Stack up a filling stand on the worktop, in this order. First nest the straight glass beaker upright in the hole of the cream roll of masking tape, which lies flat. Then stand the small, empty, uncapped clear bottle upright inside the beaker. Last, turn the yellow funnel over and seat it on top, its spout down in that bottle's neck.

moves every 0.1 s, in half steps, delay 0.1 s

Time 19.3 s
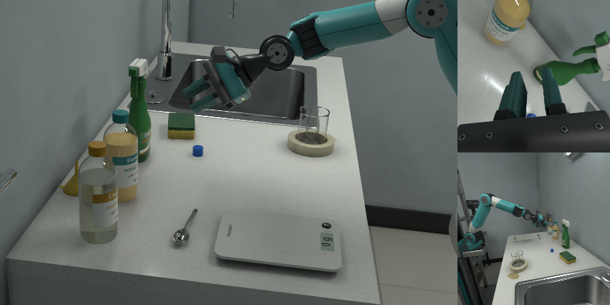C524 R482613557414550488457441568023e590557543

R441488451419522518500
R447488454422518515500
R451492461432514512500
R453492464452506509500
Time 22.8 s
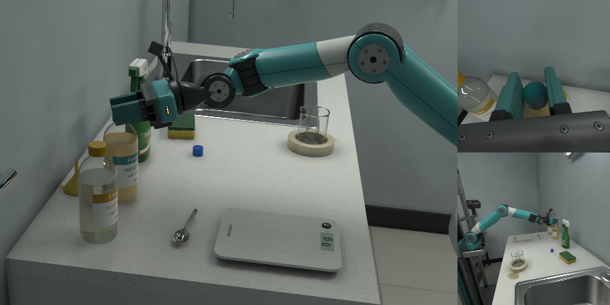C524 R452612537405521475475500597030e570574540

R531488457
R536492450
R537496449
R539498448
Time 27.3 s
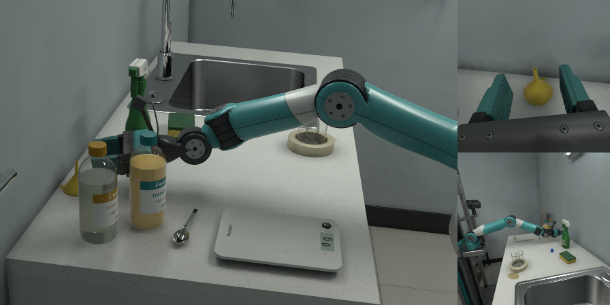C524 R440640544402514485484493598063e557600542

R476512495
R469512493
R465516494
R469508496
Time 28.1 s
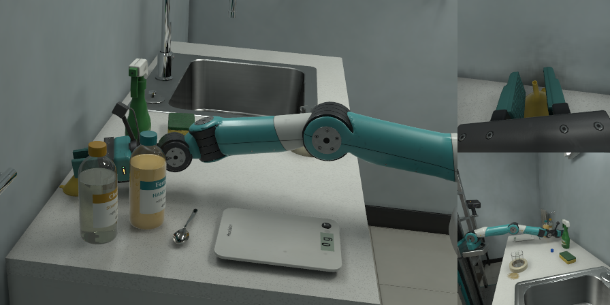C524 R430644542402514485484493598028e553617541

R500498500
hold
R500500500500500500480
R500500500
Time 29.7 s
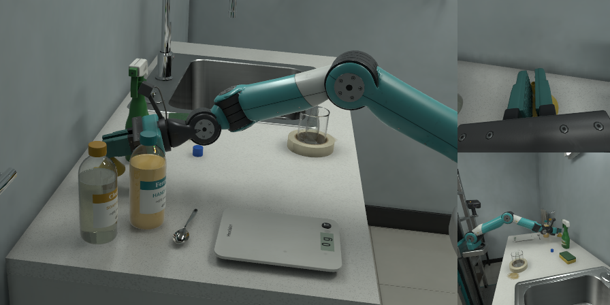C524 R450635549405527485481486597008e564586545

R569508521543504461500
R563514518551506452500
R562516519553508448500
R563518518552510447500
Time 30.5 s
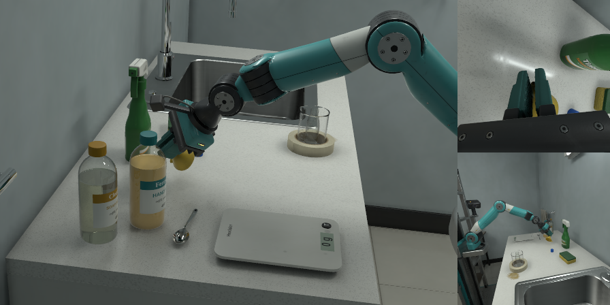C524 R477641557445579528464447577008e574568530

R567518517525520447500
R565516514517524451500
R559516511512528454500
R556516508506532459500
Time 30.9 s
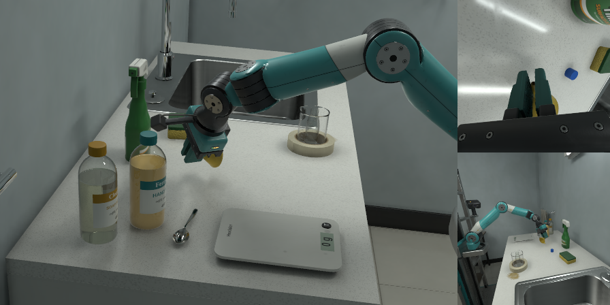C524 R491644560480587545458451577008e570573524

R548516505500532467500
R542516504497528476500
R535518503495520483500
R527520502498512489500
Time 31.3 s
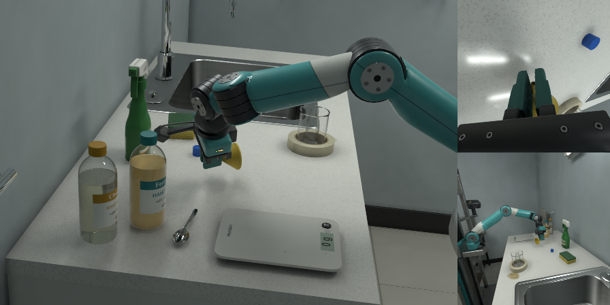C524 R501648561506589544466460585008e565580523

R521524502499504493500
R513526502
R507526502500500497500
R503522500
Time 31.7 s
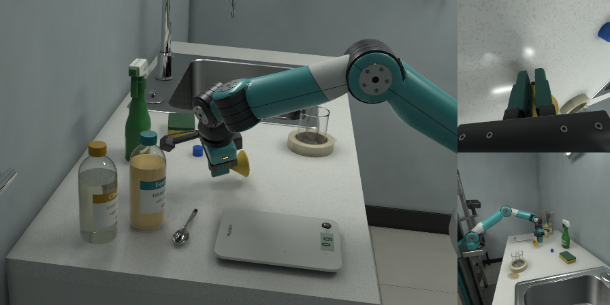C524 R503653561509589544465461585008e564580524

R500514500
R500504500
hold
hold
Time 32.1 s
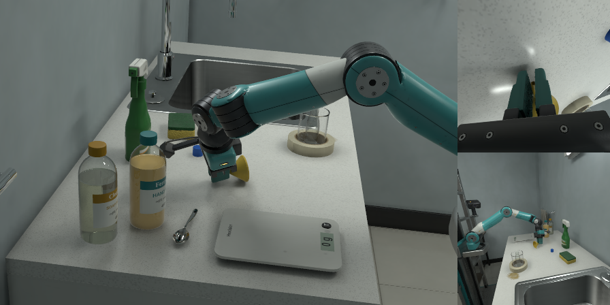C524 R503654561509589544465461585008e564581524

hold
R500500500499500501514
hold
hold
hold
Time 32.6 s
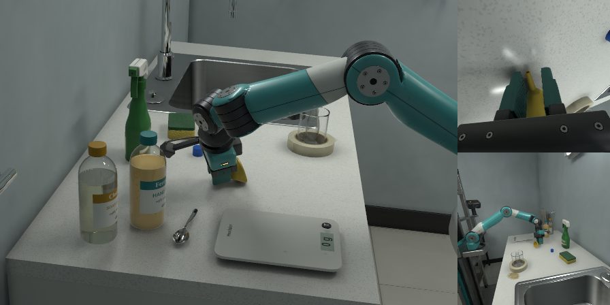C524 R503654561509589544465461585022e564580524

R499494499
R499484496501500499500
R498468489
R494452481501496501500
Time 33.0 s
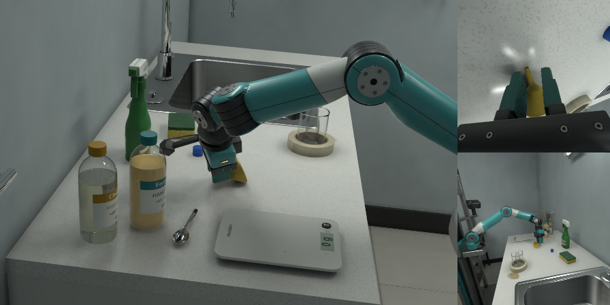C524 R502650560509589544465461585022e564580523

R490444474503490506500
R484444468507480510500
R480452467508472520500
R476458465507464531500
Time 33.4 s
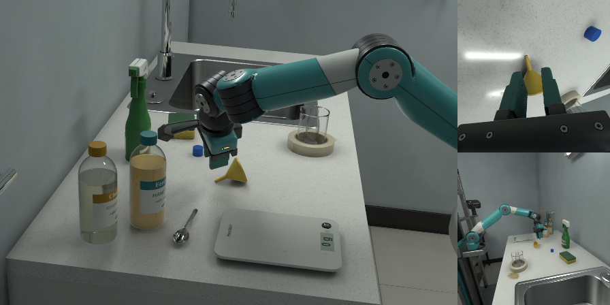C524 R499639554492587548457453577022e569573519

R473458459501462543500
R469460452491464549500
R471458448479470554500
R470454444469474561500
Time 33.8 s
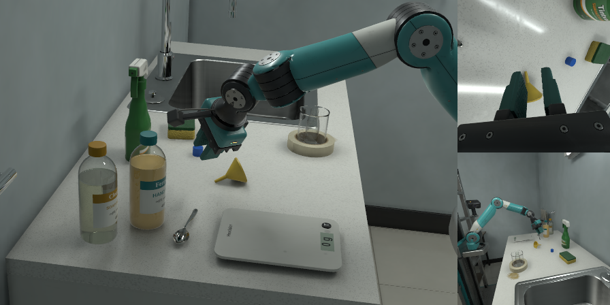C524 R493632545457581539456443570022e584558520

R470452441459480562500
R470452441451484559500
R472452444443488556500
R474452445436490554500
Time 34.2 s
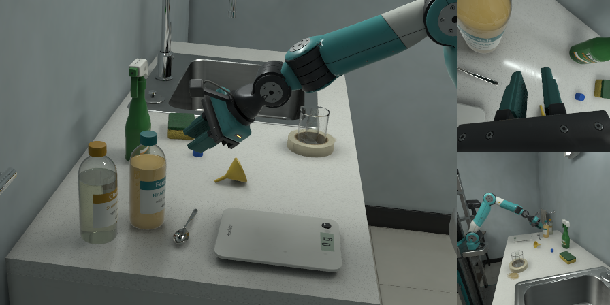C524 R487621532420559504472456585022e594551524

R475456449430492551500
R478460455427494545500
R477462461432496538500
R475468464447496528500
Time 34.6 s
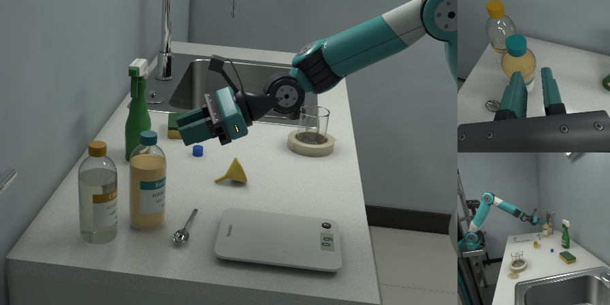C524 R482612523406529480477492597022e592553529

R476478471470494517500
R480486478487496509500
R488494487496498504500
hold
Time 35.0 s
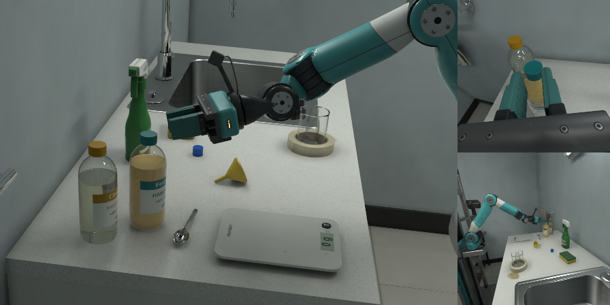C524 R479610519405521476475500597022e589555530

R499500501
hold
hold
R493502498500500500526
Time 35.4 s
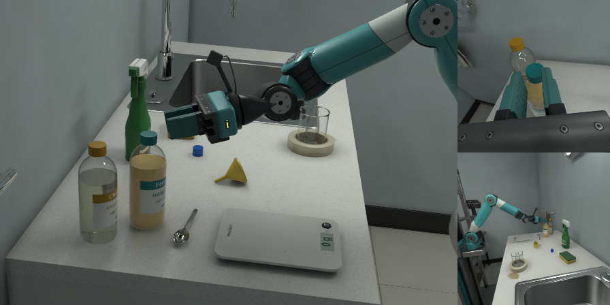C524 R478610519405521475475500597022e588555530

R485506495
R473510492
R465512492
R461512490
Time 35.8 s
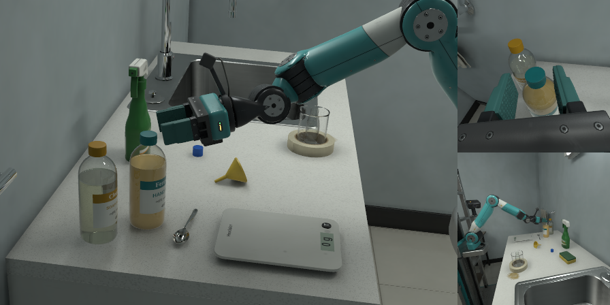C524 R473611518405521475475500597048e584558529

R462512489
R473508492
R483504497
R493500498
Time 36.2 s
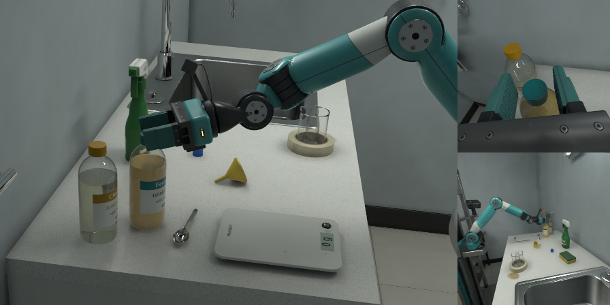C524 R467613516405521475475500597048e580562528

R496500498
hold
hold
R500500500500500500473
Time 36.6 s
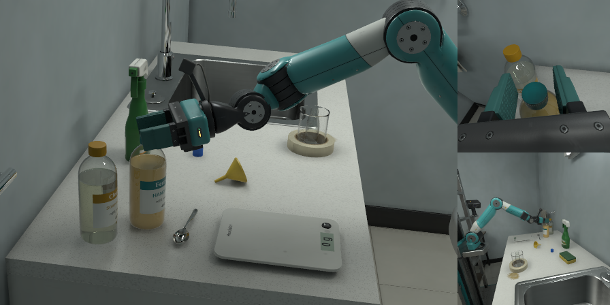C524 R467613516405521475475500597048e580562528

hold
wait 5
R500496500
R500490503
R495484510
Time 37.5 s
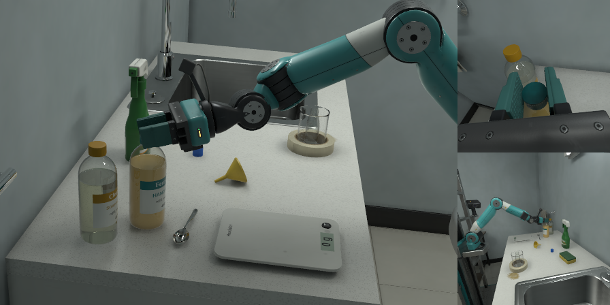C524 R467613516405521475475500597030e580562528

R488480517
R479486530
R470488541
R464494550
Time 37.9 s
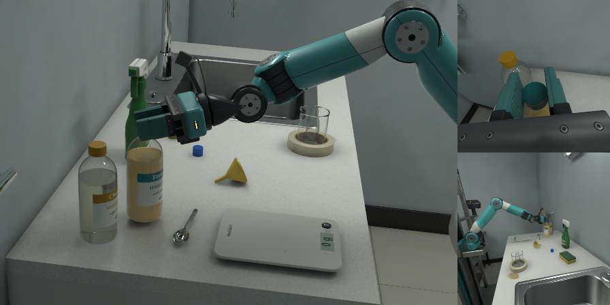C524 R463610522405521475475501597030e578564531

R463494551
R464498552
R464498552
R467504547
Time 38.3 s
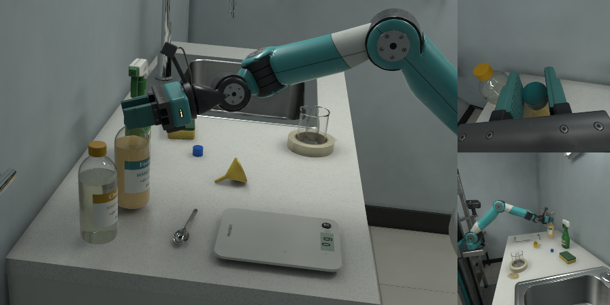C524 R455610533405521475475500597030e573571537

R474506537
R485508525
R491510514
R497510503
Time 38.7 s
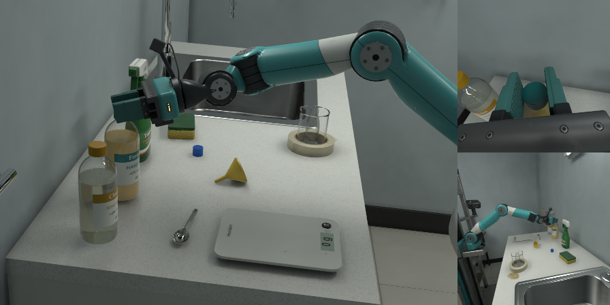C524 R451612538405521475475500597030e569576541

R499506501
R501502499
hold
hold
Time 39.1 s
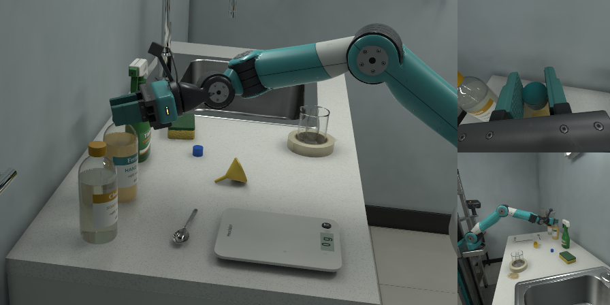C524 R451613538405521475475500597030e569577541

hold
R500502500500500500540
R500502500500500500540
R500502500500500500539
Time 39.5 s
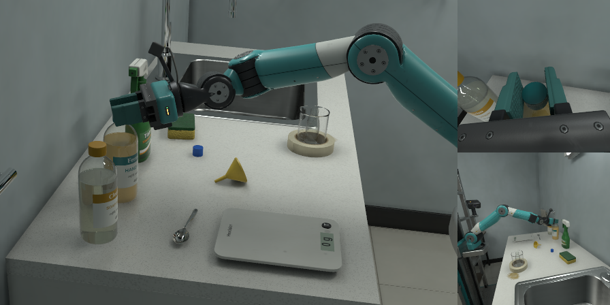C524 R451613538405520475475500597061e569577541

hold
hold
hold
R507498502
